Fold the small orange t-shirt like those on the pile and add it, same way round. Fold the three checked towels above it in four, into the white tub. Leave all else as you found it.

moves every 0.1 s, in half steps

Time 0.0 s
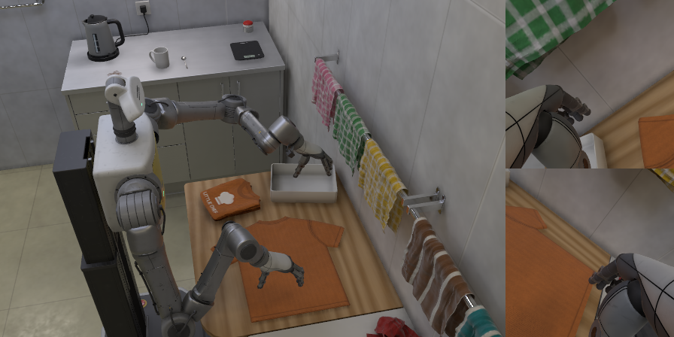C539 R515816497500600500598500518103t509490633i525612635m507613635r489613631e436829468 L549795601500600500402500482104t509510633i525388635m507387635r489387631e474765669

R498498500 L498498502
E500490
E499465
R498498502 E498431
E497399
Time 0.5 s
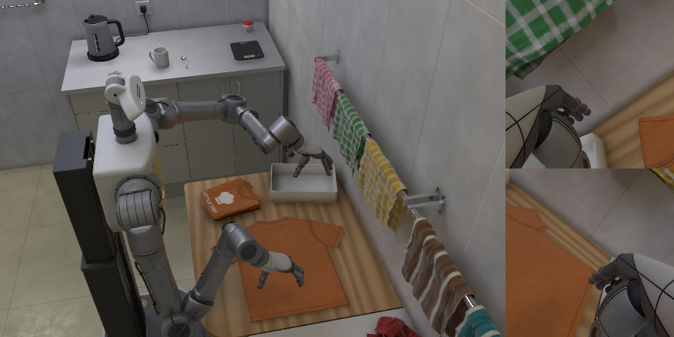C539 R515816497500600500598500518103t509490633i525612635m507613635r489613631e436829468 L549795601500600500402500482104t509510633i525388635m507387635r489387631e474765669

E496381
E496381
E497401
E498435
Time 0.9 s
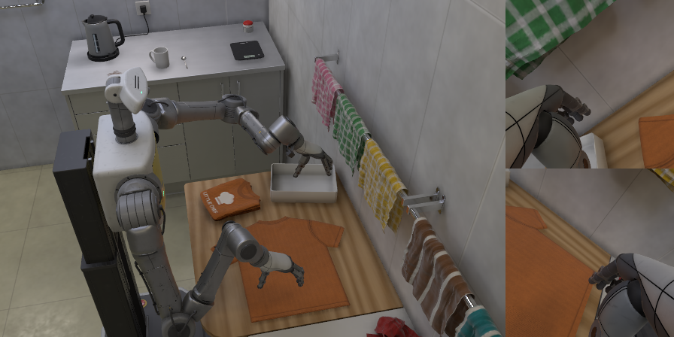C539 R515816497500600500598500518103t509490633i525612635m507613635r489613631e436829468 L549795601500600500402500482104t509510633i525388635m507387635r489387631e474765669

hold
hold
hold
hold
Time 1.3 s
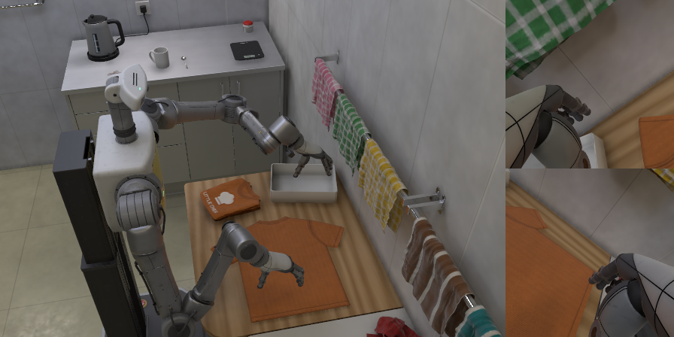C539 R515816497500600500598500518103t509490633i525612635m507613635r489613631e436829468 L549795601500600500402500482104t509510633i525388635m507387635r489387631e474765669

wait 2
E500502
E500516
E500544
E500578
E500606
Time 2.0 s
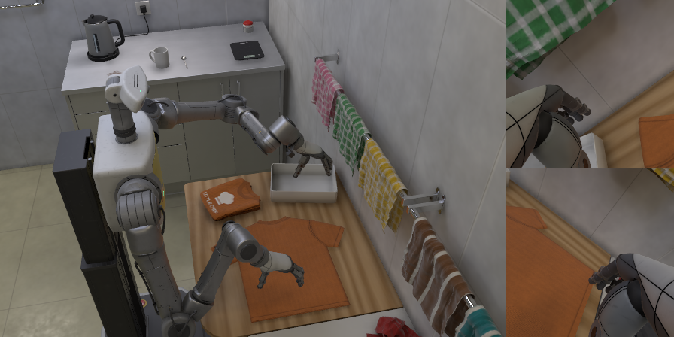C539 R515816497500600500598500518103t509490633i525612635m507613635r489613631e436829468 L549795601500600500402500482104t509510633i525388635m507387635r489387631e474765669

E500619
E500613
E500588
E500553
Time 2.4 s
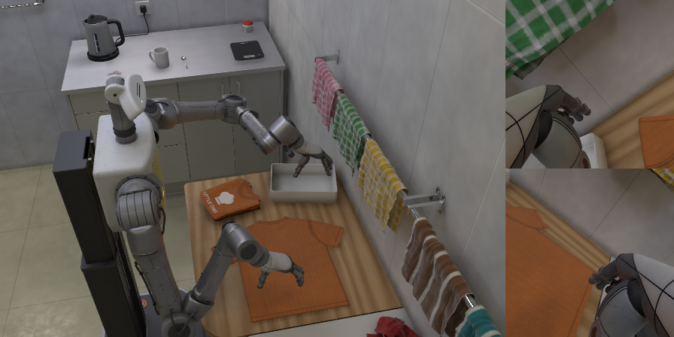C539 R515816497500600500598500518103t509490633i525612635m507613635r489613631e436829468 L549795601500600500402500482104t509510633i525388635m507387635r489387631e474765669

hold
L498498500
hold
hold
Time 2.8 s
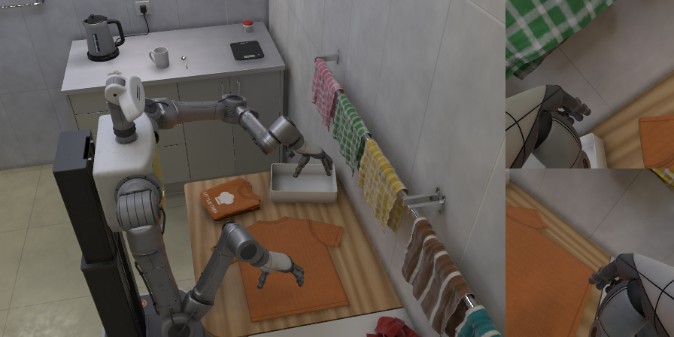C539 R515816497500600500598500518103t509490633i525612635m507613635r489613631e436829468 L549795601500600500402500482104t509510633i525388635m507387635r489387631e474765669

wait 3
R498500500
Re492492501 L498500500e498498500
Re484486501 Le496494499
Re479480502 Le494490499
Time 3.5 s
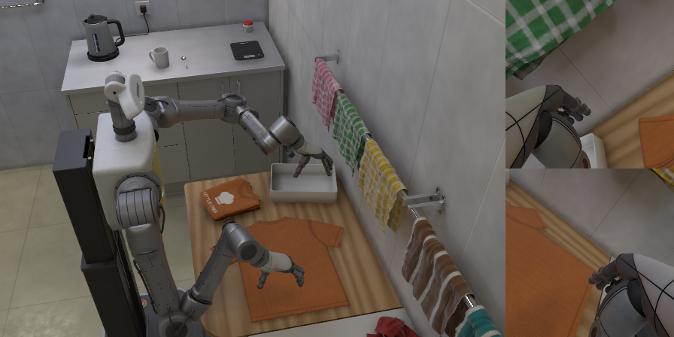C539 R515816497500600500598500518103t509490633i525612635m507613635r489613631e434828468 L549795601500600500402500482104t509510633i525388635m507387635r489387631e474764668

Re475478502 L496500501e494488499
R498500502e473474503 Le494486499
Re469470502 Le492486499
Re469466504 Le492484497
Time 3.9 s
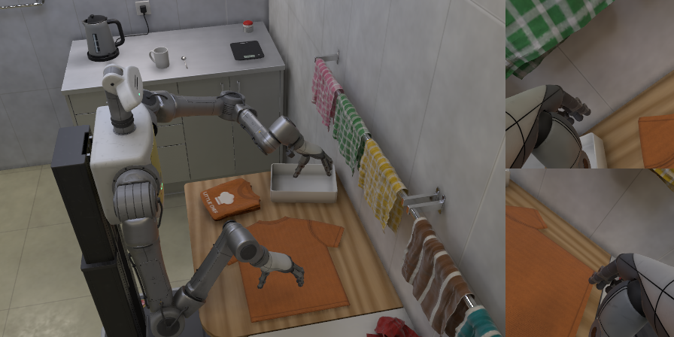C539 R515816497500600500598500518103t509490633i525612635m507613635r489613631e429822469 L549795601500600500402500482104t509510633i525388635m507387635r489387631e473761668

Re467462504 Le492480497
Re467460504 Le491480496
Re469460504 Le491480496
Re471460505 Le491478496
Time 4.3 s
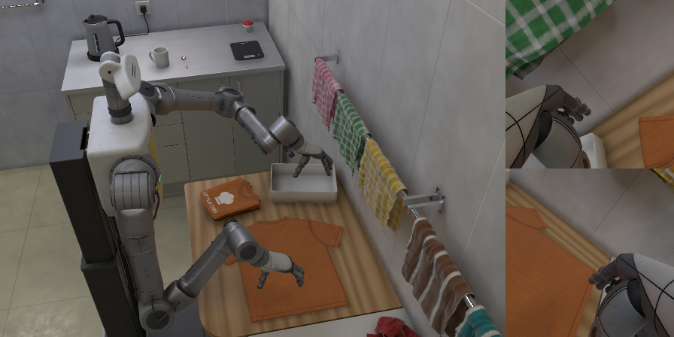C539 R515816497500600500598500518103t509490633i525612635m507613635r489613631e422814469 L549795601500600500402500482104t509510633i525388635m507387635r489387631e471757668

Re473460505 Le492478497
Re477462506 Le493480495
Re479464506 Le493482495
R498498500e483468505 Le493484495
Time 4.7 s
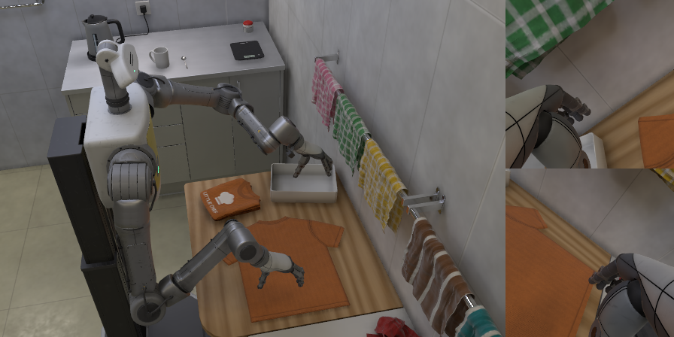C539 R515816497500600500598500518103t509490633i525612635m507613635r489613631e416806470 L549795601500600500402500482104t509510633i525388635m507387635r489387631e469753667

Re487472506 Le495484495
Re491476504 L498496500e497486495
R498496502 Le496490497
hold
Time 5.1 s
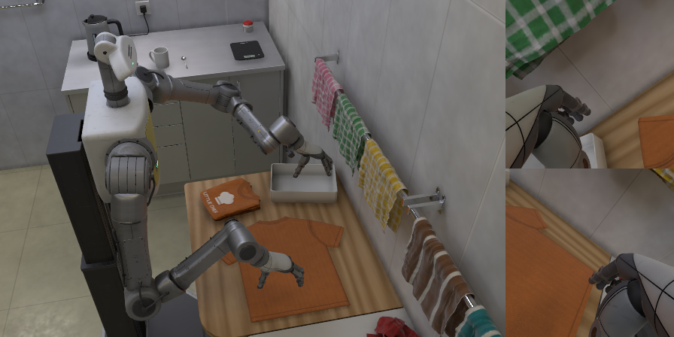C539 R515816497500600500598500518103t509490633i525612635m507613635r489613631e413801471 L549795601500600500402500482104t509510633i525388635m507387635r489387631e468750666

L498498502
hold
hold
hold
R496498499500498500500t500502501i500498501m500498500r500498500 L487498496t500498501i500502501m500502500r500502500
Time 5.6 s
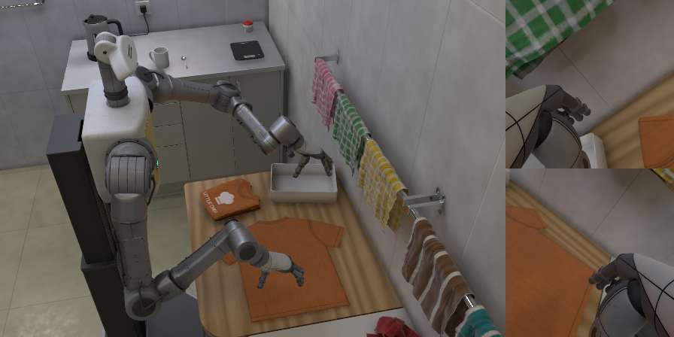C539 R515816497500600500598500518103t509490633i525612635m507613635r489613631e413800471 L549795601500600500402500482104t509510633i525388635m507387635r489387631e468750666

R494500497500494500500t501505501i500495501m500494500r500495500 L476502489500502500500t501495501i500505501m500506500r500506500
R491504496500490500500t501508500i500492500m500491500r500491500 L460506483500504500500t501492500i500508500m500509500r500509500
R489506494500488500500t502509500i500492499m500490500r500490500 L449508478500504500500t502490500i500508499m500510500r500510500
R487508494500486500500t502510500m500490500r500489500 L436512472500506500500t502490500m500510500r500510500e481516505
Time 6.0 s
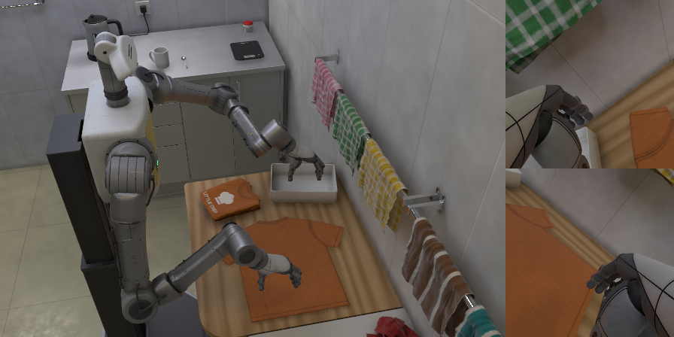C539 R513818496500600500597500525085t510500634i525601636m506602635r489602631e412799468 L541797597500600500401500484085t510499634i525399636m506398635r489398631e465753667

R487508494500484498500t502510500i500495499m500490500r500490500 L430514469500506500500t502490500i500506499m500511500r500510500e481518503
R485508493500484498500t502511500i500493500m500489500r500490500 L427518468500506500500t502490500i500508500m500511500r500511500e480524500
R485510493500484500500t502511500i500490500m500489500r500489500 L427522468500506500500t502489500i500510500m500511500r500511500e480528498
R487508494500482500500t502511500i500489500m500489500r500489500 L428520469500506500500t502489500i500510500m500511500r500511500
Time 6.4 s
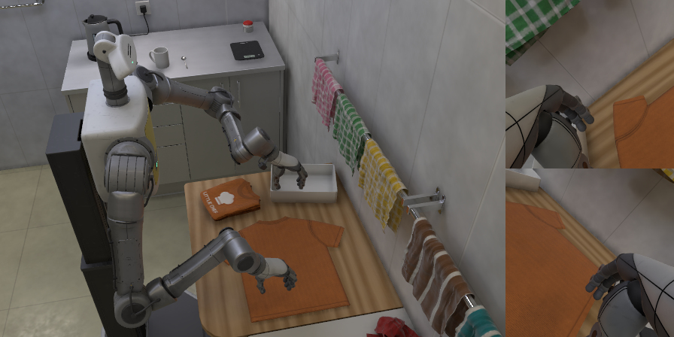C539 R511820495500600500593500537060t513513634i525592635m506588635r489589631e408797463 L526801591501600500401501489060t513486634i525409635m506412635r489412631e461757668

R485510495500482500500t502510500i500489500m500489500r500489500 L430520469500506502500t502490500i500510500m500511500r500511500
R485510495500484500500t501508500i500489500m500495500r500495500 L428524469500506502500t501492500i500511500m500505500r500505500
R485510495500484500500t500502500i500495500m500496500r500496500 L430524469500506500500t500498500i500505500m500504500r500504500
R485510493500482500500t500502500i500496500 L430524469500508500500t500498500i500505500e481526490
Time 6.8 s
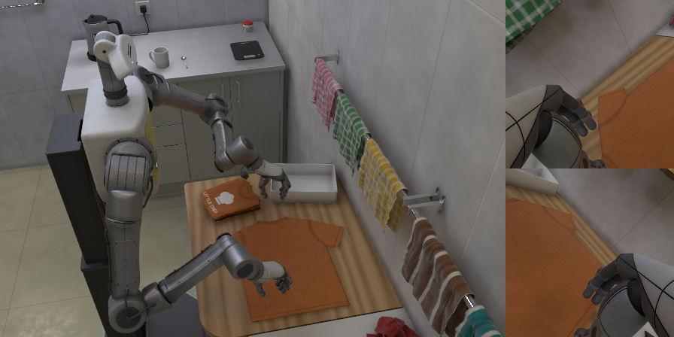C539 R508822494500600500588500548042t514521634i525581635m506580635r489580631e406794457 L511806584501600500400501493043t514478634i525419635m506420635r489420631e456764666

R485510495502482500500t500503500i500498500m500497500 L430524469t500497500i500502500m500503500e484524489
R485510495502484500500t500499500i500499500m500499500 L430526469500506502500t500501500i500501500m500501500
R484510497500484500500t500501500i500499500m500499500 L432528469500506502500t500499500i500501500
R485512495500482500500m500501500 L432530471500506500500m500499500
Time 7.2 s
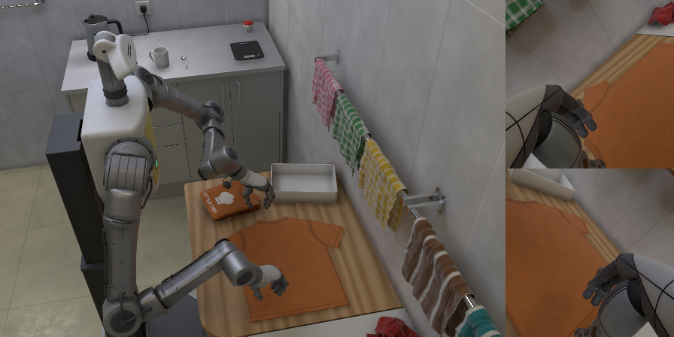C539 R505825493500600500582500557040t514522634i525579635m506578635r489579631e405790451 L499811578500600500400500497040t514478634i525421635m506422635r489421631e451771663

R484512497500482500500t500501500 L432532471500504500500t500499500e477532482
R485512495500482500500 L432534469500504500500e479530480
R484512497500482500500 L434534470500506502500
R485512495500482500500 L434536472
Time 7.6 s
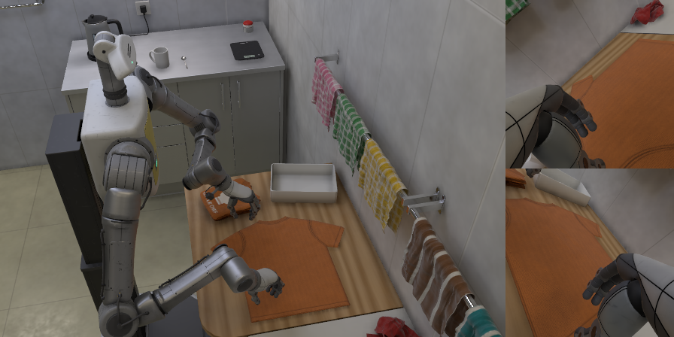C539 R502828492500600500572500569039t514523634i525578635m506579635r489579631e404787445 L484819571500600500400500501039t514477634i525422635m506421635r489421631e446777659

R484510497502482500500 L434538472500504500500
R484510497500482500500 L436538472500504500500e473528479
R484512497500482500500 L436538472500506500500e477524480
R486512497500484500500 L442536475e475524481
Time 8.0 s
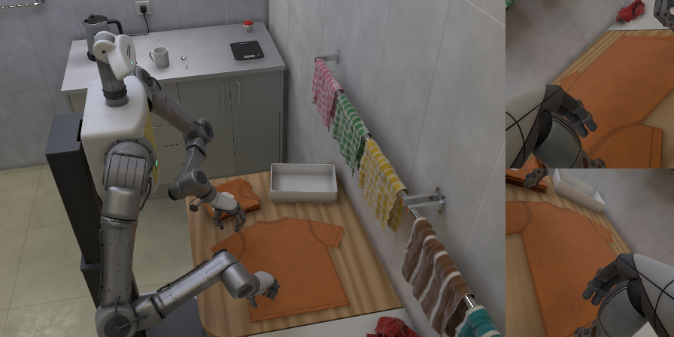C539 R499831491500600500563500578039t514523634i525578635m506579635r489579631e404783440 L471827565501600500400501504039t514477634i525422635m506421635r489421631e440784654

R486510499500486500500 L451532479500504500500e475522483
R488506500500490500500 L462526485e482514489
R492504501500492500500 L472518489500502502500e487510492
L485508495
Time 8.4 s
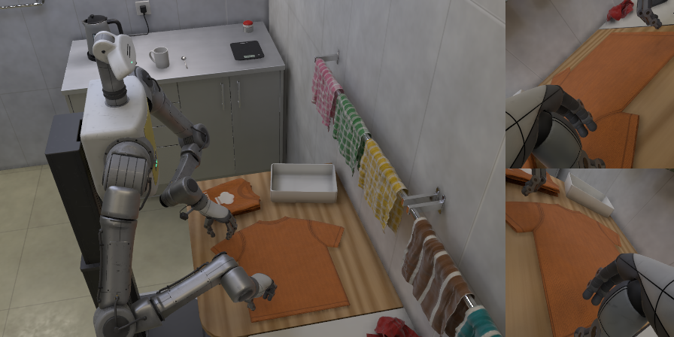C539 R498833490500600500557500582039t514523634i525578635m506579635r489579631e404781438 L463832561500600500400500506039t514477634i525422635m506421635r489421631e436788651

hold
hold
hold
hold
R496496501
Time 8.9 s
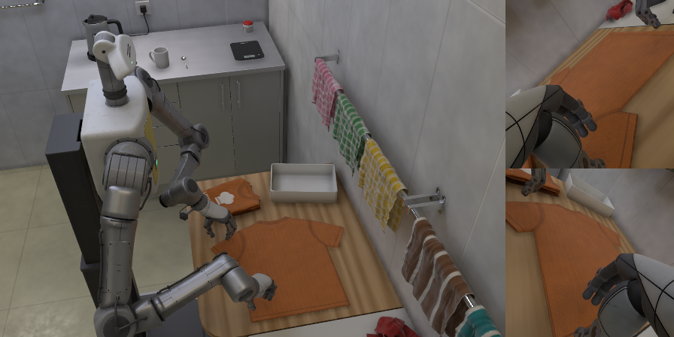C539 R498833491500600500557500582039t514523634i525578635m506579635r489579631e404781437 L464832561500600500400500506039t514477634i525422635m506421635r489421631e435788651

R495496503 L495498503
hold
hold
hold
R498502500t500503500i500497500m500497500r500497500 L500504502
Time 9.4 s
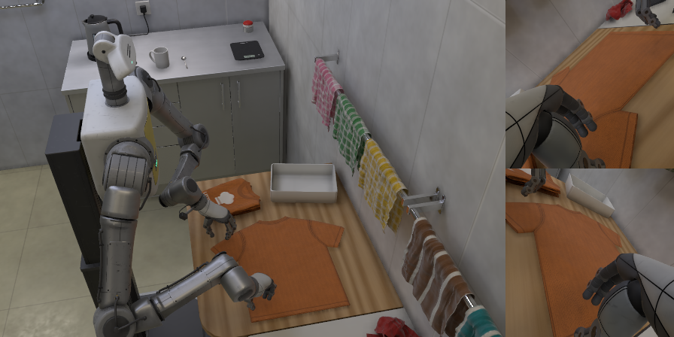C539 R497832491500600500557500582039t514523634i525578635m506579635r489579631e404781437 L463832562500600500400500506039t514477634i525422635m506421635r489421631e435788651

R498508500t500505500m500498500 L498510500
R496516499t500501500i500499500m500499500r500499500 L498516500
R496522499t500502500i500499500m500499500r500499500 L498522500
R496528497t500499500 L498528500498502498500
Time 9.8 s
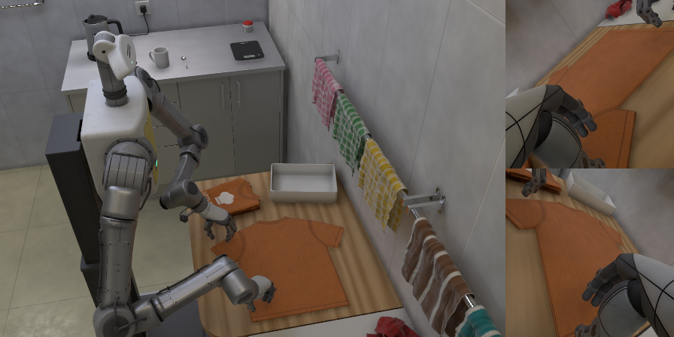C539 R497835490500600500557500582034t515526634i525576635m506577635r489577631e404782438 L463835561500600500400500506039t514477634i525422635m506421635r489421631e434788651

R498530498 L498532500
R498530498m500499500 L498530502e498502502
R498524498 L498526502
R498518498 L498520500
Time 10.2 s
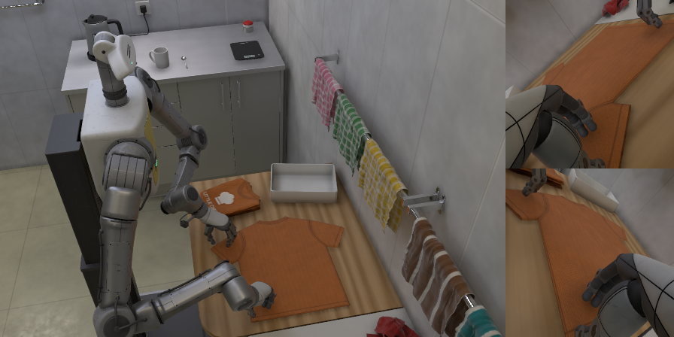C539 R497842489500600500557500582034t514526634i525575635m506576635r489576631e403783439 L463842561501600500400501507039t514477634i525422635m506421635r489421631e433789651

R498512500 L498514500
hold
L498500502
R498498502
hold
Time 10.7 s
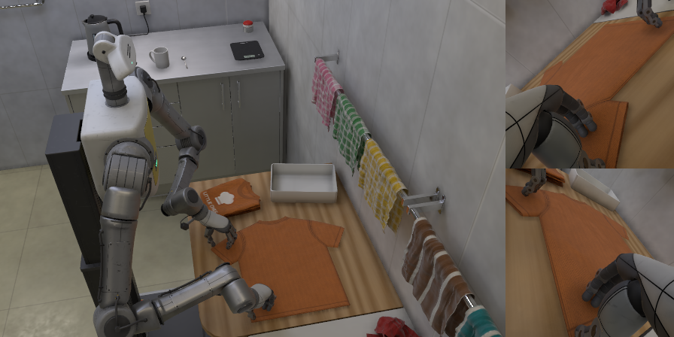C539 R497844489500600500557500582033t514526634i525575635m506576635r489576631e403783440 L463844561501600500400501507039t514477634i525422635m506421635r489421631e432789651

L498500502
R498502500 L498502502
R498504502 L498504502
R498506502 L498504502
R498504502 L498506502
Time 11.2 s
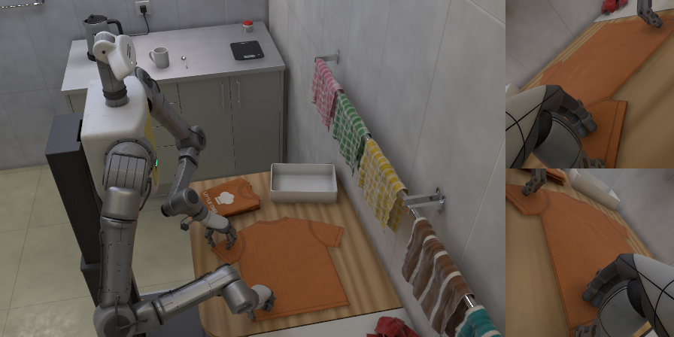C539 R497845489500600500557500582033t514526634i525575635m506576635r489576631e403783440 L463845561501600500400501507039t514477634i525422635m506421635r489421631e432789651

R498504502 L498506502
R498504502 L498504502
R498506502 L498504500
L498506500
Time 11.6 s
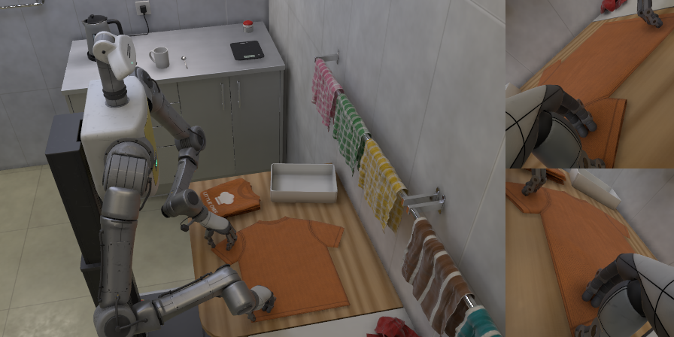C539 R497846489500600500557500582033t514526634i525575635m506575635r489576631e403783440 L463846561501600500400501507039t514477634i525422635m506421635r489421631e432790651

R498504500 L498506502
R498506500i500501500 L500506502
Li500499500
Rm500501500
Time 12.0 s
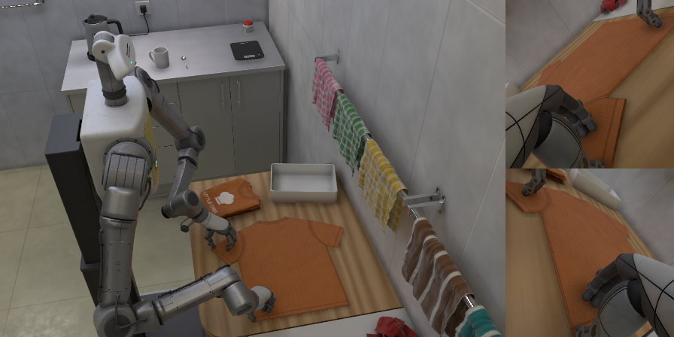C539 R497846489501600500557500582033t514525634i525575635m506575635r489576631e404783440 L463847561501600500400501507039t514477634i525422635m506422635r489421631e431790651

Ri501501501
Rm500501501
Rr500499500 Lr500501500
R498506502t501504500i500498500m500497500r500495500 Lt501496500i500503500m500504500r500505500
R499504504i500495500m500495500 L502504502
Rt501504500r500495500 L504504503i500504500m500504500r500505500
R499506504t501504500i500495500m500496500r500495500 L504506503t501496500i500504500m500504500r500505500
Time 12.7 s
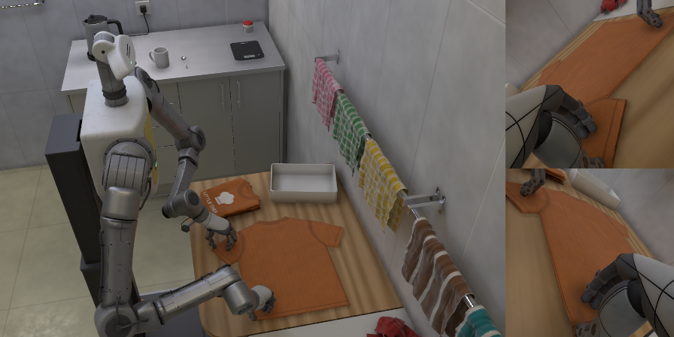C539 R498846490501600500557499582027t515528634i525572635m506572635r489572631e404784441 L464847561501600500400501507035t514475634i524424635m506425635r489425631e432790651

R499506504i500495500m500495500r500495500 L504504503m500504500r500505500
R499504504t501504500i500495500r500495500 L504504501t501496500i500503500m500504500r500505500
Ri500495500m500495500r500495500 L506506501t501496500i500504500m500504500r500505500
R499504504t501504500i500495500m500495500r500495500 L506506501t501496500m500504500r500505500
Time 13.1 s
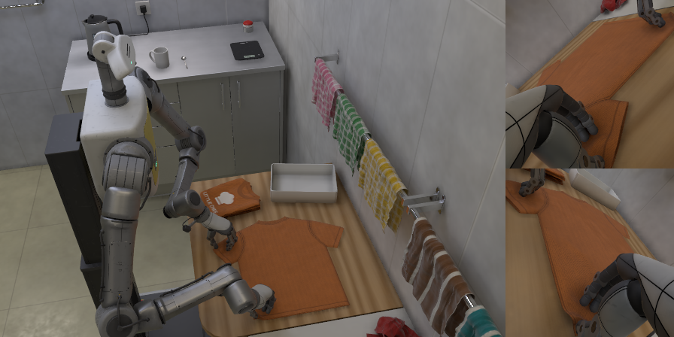C539 R498846491500600500557499582018t515532634i525566635m506567635r489566631e405784441 L465847561501600500400501507028t515473634i524429635m506429635r489431631e432790650

R499504504t501504500i500495500m500495500r500495500 L506504503t501495500i500503500m500504500r500505500
R499504504t501504500i500495500m500495500r500495500 L504504503500500500500t501495500i500503501m500504501r500505500
R499504504t501504500i500495500m500495500r500495500 L504504501t501495500i500503501m500504501r500505500
R499504504t501504500i500495500m500495500r500495500 L504504501t501495500i500504500m500504500r500505500
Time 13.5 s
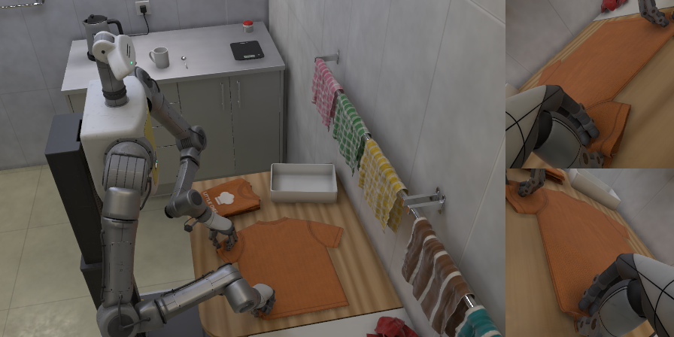C539 R499846492500600500557500582007t516536634i525559635m506560635r489558632e405785441 L466847561500600499400500507018t515468634i524434635m506435635r489439631e433789650

R501504504t501504500i500495500m500495500r500495500 L504506503t501495500i501505500m500505500r500505500
Rt501504500i500495500m500495500r500494500 L504506503t501495500i501504500m500505500r500505500
R500506502t501504500i500495499m500495500 Lt501495500i500504500m500505500r500505500
Rt501505500m500495500 Lt501495500i500504500m500505500r500505500
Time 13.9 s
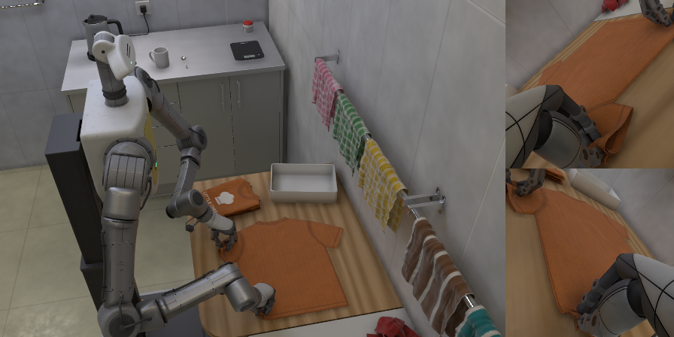C539 R499846492500600500557500582000t517538635i525554636m507556636r489553632e406785442 L467847561500600499400501507008t516464634i525440635m506440635r489444632e433789650

Rt501505498i499498499m500499499 Lt501494500i500504500m500505500r500504500
R496506499t502519493i497491496m499495497 Lt501494500i500504500m500505500
R496504499t504531487i495484493m499491495 Lt501494500i500504500m500505500
Rt505537484i495481491m499489495 Lt501493500i500505500
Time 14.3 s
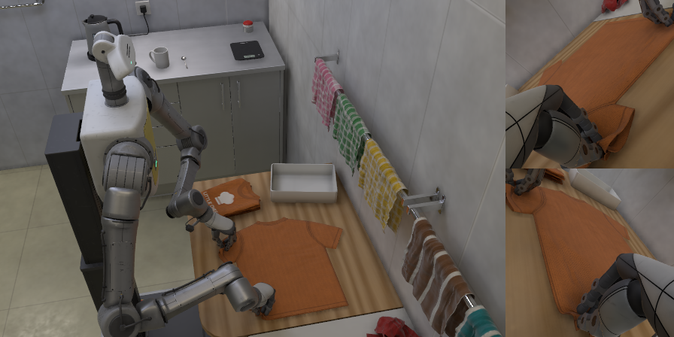C539 R499846492500600500557500582000t517539635i526552635m506555635r489551632e406785442 L467847561500600499400500507000t517460635i525444636m506446636r489449632e433789650

Rt505536483 Lt501494498m500502499
Rt505536483 Lt502479493i497510496m500506497
Rt504534484i494481491m500489495 Lt504467486i495516493m499511495
Rt504534484 Lt505460481i495519491m499513494
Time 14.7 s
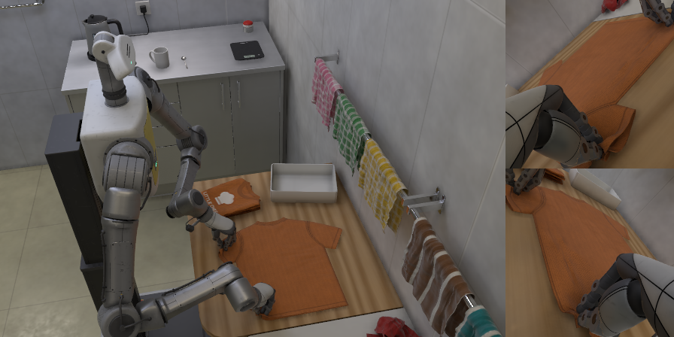C539 R499846492500600500557500582000t517542634i525553635m506553635r489551632e406785442 L467846561500600499400500507000t517460636i525447635m507447636r489449632e433789650

Rt504534483 Lt505460481
R498504502t504534483 Lt505461481
Rt504534483 Lt505462482m503509495
Rt504535483 Lt505463482
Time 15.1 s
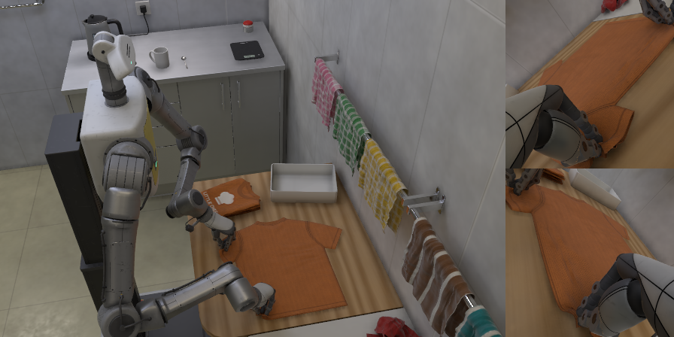C539 R499846492500600500557500582000t517542634i524548634m508553635r489551632e406785442 L467847561500600499400500507000t517457635i525445636m503450635r489450631e433789650

Rt504535483 Lt505463482
Rt504535484 Lt505463482i494522490
Rt504535484 Lt505463482
Rt504535483m497489494 L500504502t505463482
R498500502t504535483 L500498502502498502500t505463482
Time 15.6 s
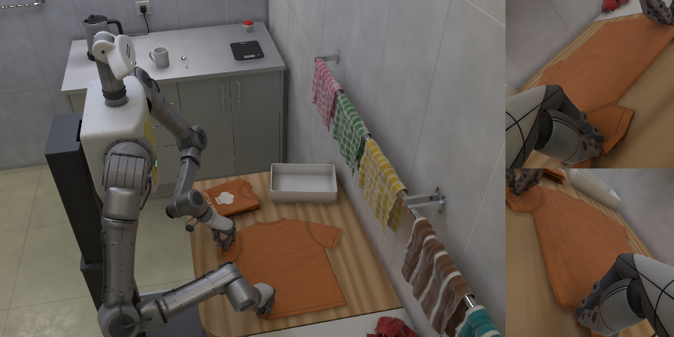C539 R499846492500600500557500582000t517542635i525549634m508553636r489551632e406785442 L467847561500600499400500507000t517457635i526445636m505449635r489449631e433789650

R500496500t504534483 L504488503501498504500t505463481
R500492500t504533484 L506476503501498506500t505463482
R500486500t504532484i494482491m503492496 L509466504501496506500t505463482
R500482502t504531484 L511460504501496508500t505463482e521490498
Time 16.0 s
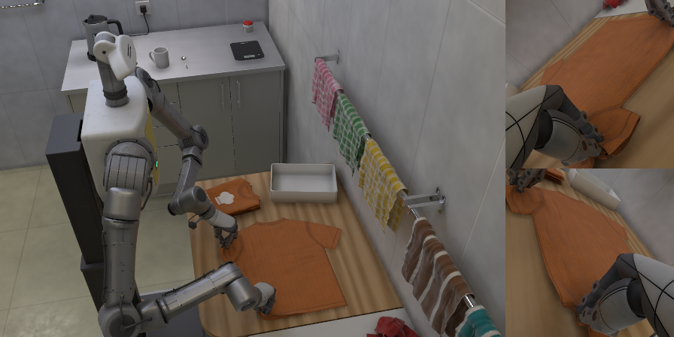C539 R500846492500600500557500582000t518546634i525552635m503550634r489549631e406785441 L468843561497600500400497505000t517456635i527445636m505448636r489449631e435789650

R502482500500500502500t504531484 L515458505501496508500t505463482e525486496
R506484501499500506500t504532484 L522462504500496510500t505463482
R508484501498500510500t504532484 L526466505500496510500t505463481
R510486502498500512500t504532484 L529468507500494510500t505463481
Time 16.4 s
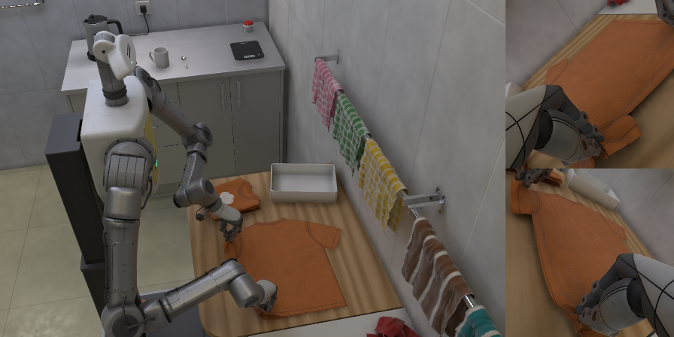C539 R501842492496600499557503582000t518545634i526551635m508552635r489551631e409784440 L473835562489599500401489502000t517456635i527445636m505448636r489449632e439786650

R512486502497500514500t504532484 L531468508500494512500t505463481
R512486502497500516500t504532484 L535472508502496513500t505463482
R514486501497500516500t504532484m498490495 L537474507500496510500t505463482
R514490501498500512500t504532484 L537478507501496508500t505463482e531482498
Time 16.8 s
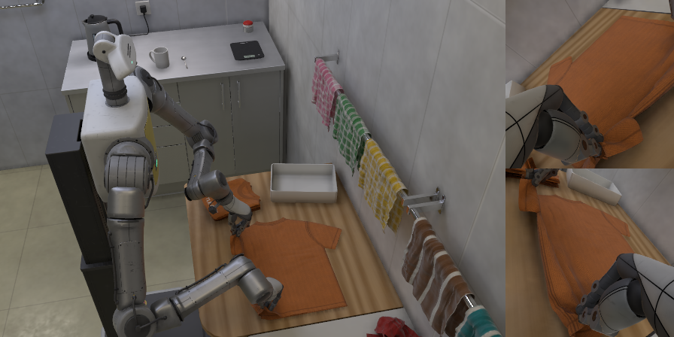C539 R503839492486599498556510582000t518545634i526551635m508552635r489551631e418783439 L480829563481598500402481498000t517456635i527445636m505448636r489449632e444783649

R512492502498500510500t504532484 L531484508501496508500t505463482
R508494501499500508500t504532484 L523488506t505463482
R504494501499500506500t504532484 L515492505500498502500t505463482
Rt504532484 Lt505463482
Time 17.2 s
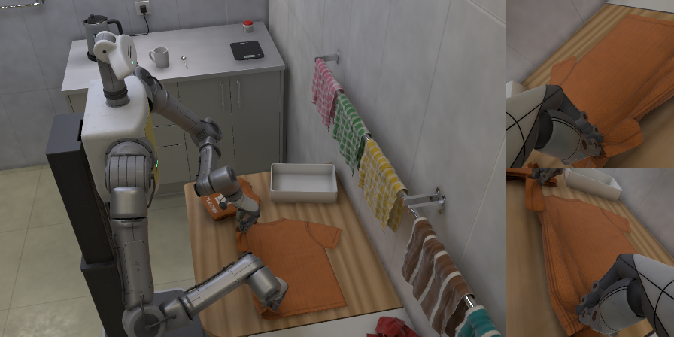C539 R505838492480598497555514582000t518545634i526551635m508551635r489551631e423782438 L486826564476597499403476496000t517456635i527445636m505448636r489449632e448781649

Rt504532484 Lt505463481
R500498502t504532484 L498498502500500500500t505463481
Rt504532484 Lt505463482
Rt504532484 Lt505463482
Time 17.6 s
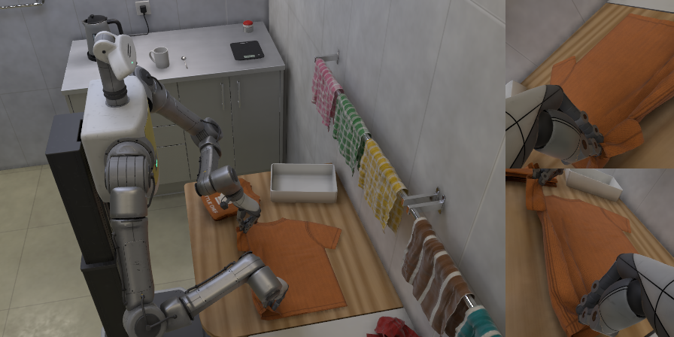C539 R505838492479598497555514582000t518545634i526551635m508551635r489551631e424782439 L486826564476597499403476496000t517456635i527445636m505448636r489449632e449781649

Rt504532484 Lt505463482
Rt504532484 Lt505463481
Rt504532484 Lt505463481
Rt504532484 Lt505463481
R500496500500500502500t504532484 L502494502500500502500t505463482
R502492500t504532484 L509488504498500502500t505463482
R508488501499500506500t504532484 L517482507497500504500t505463481
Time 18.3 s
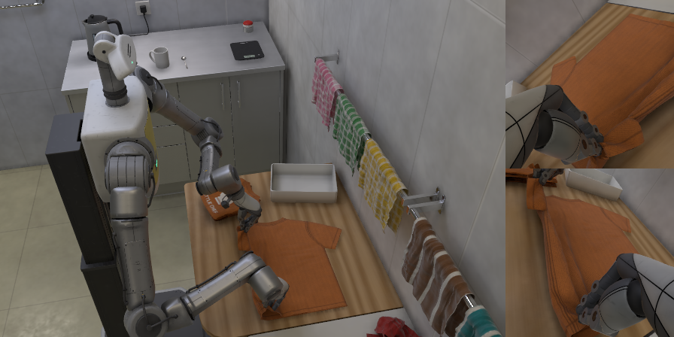C539 R506838492479598497555515582000t518545634i526551635m508551635r489551631e424782438 L487825564475597499403475496000t517456635i527445636m505448636r489449632e449780649

R510484500499500508500t504532484 L523478508497500506500t505463481
R512484500496500509500t504532484 L529476509495498507500t505463481
R516484499496500509500t504532484 L532478512495498507500t505463482
R516486501498500512500t504532484 L534482512497500508500t505463482
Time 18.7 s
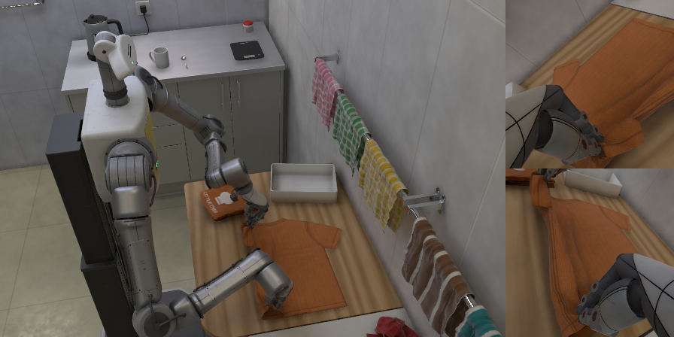C539 R508835492473596495554519582000t518545634i526551635m508551635r489551631e431781438 L492821566471596496404471496000t517456635i527445636m505448636r489449632e452778650

R516490501498500512500t504533484 L536486513496500509500t505463482e523478506
R516496503498500512500t504533483 L537494511496500509500t505463482e523478506
R518500503498500512500t504533483 L537502511496500509500t505463482
R518502503498500512500t504533483 L537510511496500511500t505463482
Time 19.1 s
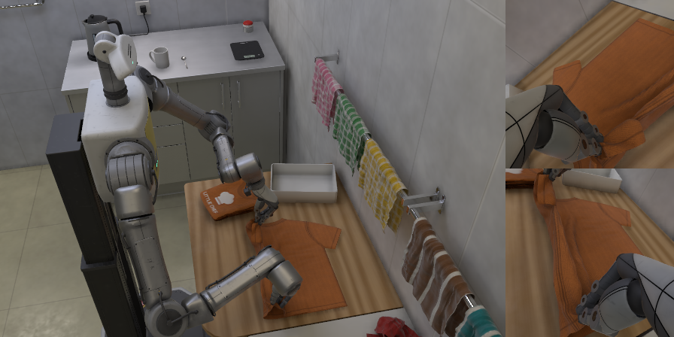C539 R512834492464593494552526582000t518545634i526551635m508551635r489551631e439780439 L501820568464593494407463497000t517456635i527445636m505448636r489449632e457774651

R516504503496500511500t504533483 L539514511496500511500t505463482
R516506503496500511500t504533483 L539520511498500512500t505463482
R518508503498500512500t504533483 L537524511498498512500t505463482
R516510503498500512500t504533483 L535526510498498512500t505463482
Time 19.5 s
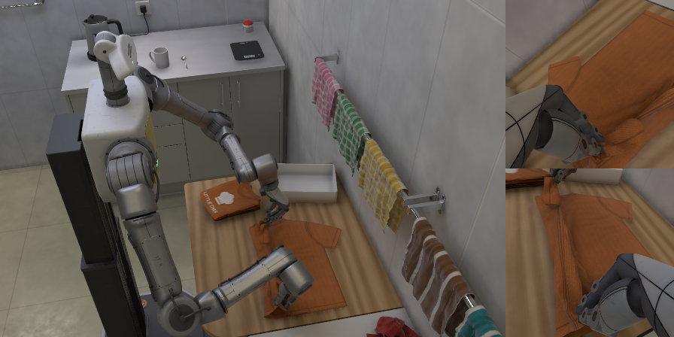C539 R516836492456589492549532581000t518545634i525551635m508551635r489551631e447779442 L509824570455589492411455498000t517456635i527445636m505448636r489449632e460772649

R513510504498500512500t504533483 L533526508498500510500t505463482
R513508504498500512500t504533483 L529528507498500510500t505463482
R511508504498500512500t504533483 L527530507498500510500t505463482
R509510504496500511500t504533483 L525530507498500510500t505463482
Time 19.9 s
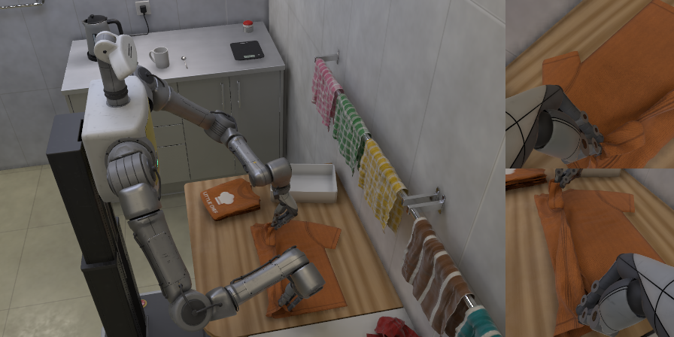C539 R519838492448585491546537581000t518544634i525551635m508551635r489551632e454779446 L515830571447585490415447498000t517455635i527445636m505448636r489449632e463770645

R509510504496500509500t504533483 L523532506496500509500t505463482
R509510504498500510500t504533483 L519532508496500509500t505463482
R506510503498500510500t504533483 L515530505499500508500t505463482
R504506503t504533483 L511522504499500506500t505463482
